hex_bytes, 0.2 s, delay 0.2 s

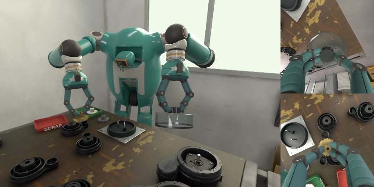R -220 229 565, 17 94 -28, -86 0 -52, 9, tips 0 -15 144, 12 12 146, -12 10 145. L 109 178 482, -3 94 -35, 98 9 15, 29, tips 0 24 145, 12 -23 146, -12 -22 146. Base. Camera 325, 0 27 96, 100 -1 0

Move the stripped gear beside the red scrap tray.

7CFA377EB77880E957FFF800800800800800800800800800800800800800800800E1F800800800800800800800800800800800800
